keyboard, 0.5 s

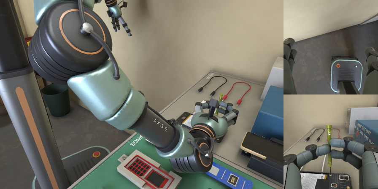R 238 319 475, 56 0 83, 83 -3 -56, 0, tips 0 -10 130, 12 6 131, -12 6 131. L -106 238 1104, 31 93 21, 55 0 -84, 126, tips 0 75 145, 12 -74 147, -12 -74 147. Base. Camera 398, 0 51 86, 100 0 0

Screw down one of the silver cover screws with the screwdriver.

R> d1 s3 e24
